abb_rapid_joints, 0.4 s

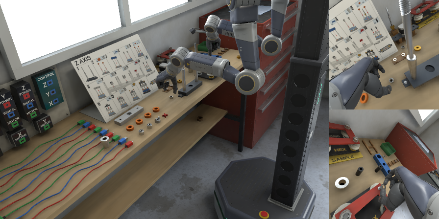R joints -65 14 48 95 -46 -94 72, 437 -172 87, 0 0 -100, 46 -89 0, 5, tips 18 32 107, 18 60 108, 7 44 64, -10 42 58, -22 41 52. L joints -46 -11 53 102 23 -60 -6, 428 223 53, -1 -17 -98, -100 2 0, 27, tips 15 -18 124, 15 -76 125, 6 -43 74, -10 -40 66, -22 -39 60. Torso joints 669. Base. Camera -366 1196 698, 56 -65 -51, -79 -61 -8
T_ROB_R: MoveAbsJ [-64.8,13.6,47.9,94.7,-46.3,-93.5,72.3], vmax, fine, tool0;
T_ROB_R: g_MoveTo 5.2;
T_ROB_R: Set_thumb [17.9,32.0,106.6];
T_ROB_R: Set_index [18.5,60.1,107.9];
T_ROB_R: Set_middle [6.7,44.3,64.4];
T_ROB_R: Set_ring [-9.8,41.6,57.9];
T_ROB_R: Set_little [-21.7,41.0,52.4];
T_ROB_L: MoveAbsJ [-45.9,-11.5,52.6,102.5,22.7,-59.7,-6.0], vmax, fine, tool0;
T_ROB_L: g_MoveTo 26.9;
T_ROB_L: Set_thumb [14.7,-17.6,124.2];
T_ROB_L: Set_index [14.7,-75.9,125.0];
T_ROB_L: Set_middle [6.4,-43.1,73.7];
T_ROB_L: Set_ring [-10.0,-39.8,65.9];
T_ROB_L: Set_little [-21.8,-38.8,59.8];
Set_torso [669.1];
Set_base [0.0,0.0,0.0];

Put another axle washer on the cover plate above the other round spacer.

T_ROB_R: MoveAbsJ [-64.8,12.6,48.0,93.2,-45.5,-92.0,73.8], vmax, fine, tool0;
T_ROB_R: g_MoveTo 0.0;
T_ROB_R: Set_thumb [17.8,34.4,105.0];
T_ROB_R: Set_index [19.2,55.5,105.9];
T_ROB_R: Set_middle [6.7,44.4,64.5];
T_ROB_R: Set_ring [-9.9,41.8,57.7];
T_ROB_R: Set_little [-21.5,41.0,52.3];
T_ROB_L: g_MoveTo 26.6;
T_ROB_L: Set_thumb [14.6,-17.7,124.2];
T_ROB_L: Set_index [14.6,-75.7,125.0];
T_ROB_L: Set_middle [6.4,-43.3,73.3];
T_ROB_L: Set_ring [-10.1,-40.2,65.4];
T_ROB_L: Set_little [-21.5,-38.8,59.8];
